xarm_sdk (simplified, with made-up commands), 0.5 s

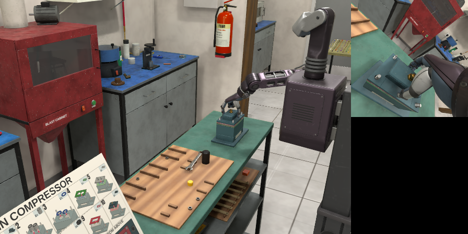R 474 -295 127, -1 -3 -100, 100 9 -2, 61, tips 13 2 104, 19 75 106, 5 76 105, -8 34 52, -18 33 47. Base. Camera -214 1130 775, 54 -75 -39, -81 -58 0
arm.set_servo_cartesian([473.9, -294.5, 127.1, -179.1, 1.4, 95.4])
arm.set_gripper_position(641)
arm.move_thumb(12.5, 2.3, 104.3)
arm.move_index(19.5, 75.5, 105.5)
arm.move_middle(5.4, 75.9, 105.4)
arm.move_ring(-8.4, 34.3, 52.3)
arm.move_little(-18.3, 33.4, 47.2)
base.move(0.0, 0.0, 0.0)

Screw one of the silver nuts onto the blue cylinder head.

arm.set_servo_cartesian([473.8, -295.0, 162.6, -179.1, 1.4, 95.4])
arm.set_gripper_position(617)
arm.move_thumb(12.6, 2.7, 104.4)
arm.move_index(19.5, 74.9, 105.5)
arm.move_middle(5.3, 75.3, 105.4)
arm.move_ring(-8.4, 33.8, 54.4)
arm.move_little(-17.4, 33.3, 50.0)
base.move(0.0, 0.1, 0.0)
